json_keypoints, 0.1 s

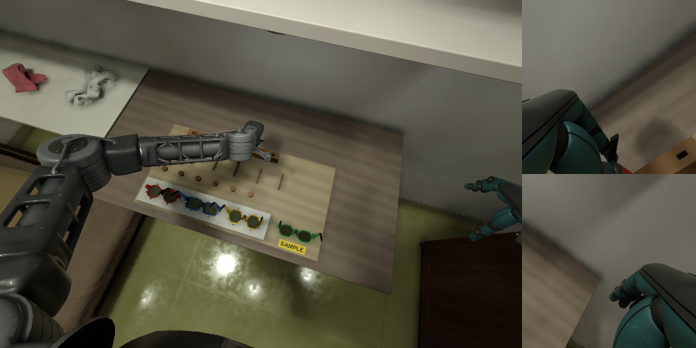R 449 -409 341, 0 0 -100, 100 0 0, 96, tips 15 -12 123, 21 106 124, 4 106 125, -13 107 122. L 591 150 116, 9 3 -100, -100 -2 -10, 0, tips 15 -38 124, 16 -54 125, 7 -44 71, -10 -40 63. Base. Head 17 69. Camera 213 17 822, 35 11 -93, 30 -96 0
{"right": {"points": [449.0, -409.4, 461.1, 390.9, -409.4, 341.1, 506.9, -409.3, 341.1], "thumb": [15.0, -12.1, 123.1], "index": [21.1, 105.7, 124.2], "middle": [4.0, 106.3, 125.3], "ring": [-12.5, 106.7, 121.6]}, "left": {"points": [579.3, 146.5, 235.7, 580.7, 150.2, 115.3, 600.6, 150.6, 117.2], "thumb": [15.1, -38.5, 123.9], "index": [16.4, -53.8, 125.1], "middle": [6.6, -43.9, 71.2], "ring": [-10.1, -40.0, 63.3]}, "base": [0.0, 0.0, 0.000], "head": [0.301, 1.201]}

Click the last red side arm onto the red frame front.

{"right": {"points": [449.0, -409.4, 461.2, 391.0, -409.4, 341.2, 507.0, -409.3, 341.2], "thumb": [14.9, -12.0, 123.1]}, "left": {"points": [579.3, 146.5, 236.2, 580.8, 150.1, 115.9, 600.7, 150.5, 117.8], "thumb": [16.0, -47.8, 121.7], "index": [17.3, -45.2, 123.1], "middle": [6.6, -43.9, 68.2], "ring": [-10.1, -40.0, 61.5]}}
